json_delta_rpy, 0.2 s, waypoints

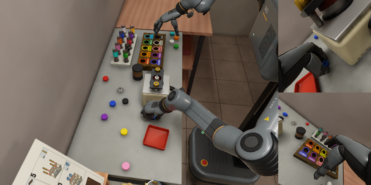R 489 -261 996, 1 0 -100, 100 -1 1, 96, tips 17 -13 122, 29 106 123, 6 107 125, -18 107 121. L 509 165 815, 0 0 -100, -98 21 0, 26, tips 17 -25 123, 25 -67 124, 6 -68 124, -13 -42 58. Base. Camera 472 717 1642, 12 -64 -76, -99 -16 -2

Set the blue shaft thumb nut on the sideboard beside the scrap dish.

{"right": {"position": {"x": 0.7, "y": 0.2, "z": -0.2}}, "left": {"position": {"x": -0.3, "y": 1.2, "z": -2.8}, "rotation": {"roll": 0.1, "pitch": 0.1, "yaw": 0.2}, "grip": 0.39, "thumb": {"thumb_x": 1.0, "thumb_y": 7.0, "thumb_z": 1.0}, "index": {"index_x": 0.7, "index_y": -5.3, "index_z": 1.1}, "middle": {"middle_x": 0.0, "middle_y": -4.4, "middle_z": 0.2}, "ring": {"ring_x": 0.0, "ring_y": 1.0, "ring_z": 5.0}}}
